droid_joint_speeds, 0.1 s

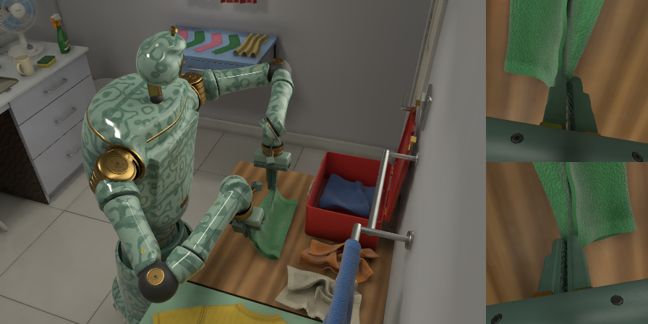R joints 75 43 -63 126 -141 113 -50, 435 -122 76, 6 24 -97, 100 -3 5, 3. L joints 109 39 -101 123 -117 84 -32, 440 100 78, 5 -18 -98, -100 1 -5, 4. Torso joints 212. Base. Camera 752 -948 1026, -29 74 -61, 94 34 -4

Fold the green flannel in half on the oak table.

[0.28, -0.04, 0.10, 0.03, 0.18, 0.24, 0.00, 0.97, 0.23, 0.03, 0.15, 0.03, 0.23, 0.20, -0.10, 0.97, -0.001, 0.000, 0.000, 0.00]
